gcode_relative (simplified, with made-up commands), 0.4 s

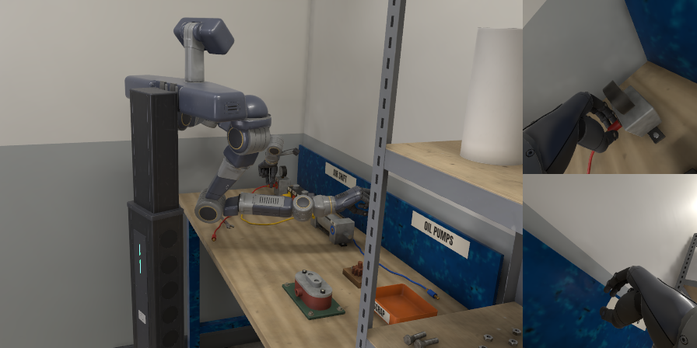R 459 -400 177, 71 -50 -50, 41 -29 87, 26, tips 15 27 124, 24 68 125, 7 68 125, -10 40 66, -21 39 60. L 623 286 55, 1 0 -100, -46 -89 0, 9, tips 14 -32 124, 23 -57 125, 6 -55 125, -10 -43 56, -22 -42 51. Base. Camera -873 -1371 745, 63 73 -28, 76 -65 3

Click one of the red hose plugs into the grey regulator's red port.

T1 G91 G1 X0.0 Y0.0 Z0.0 A0.0 B0.0 C0.0 S25.6
T2 G91 G1 X4.2 Y-1.0 Z-0.1 A0.2 B-0.4 C2.6 S0.0
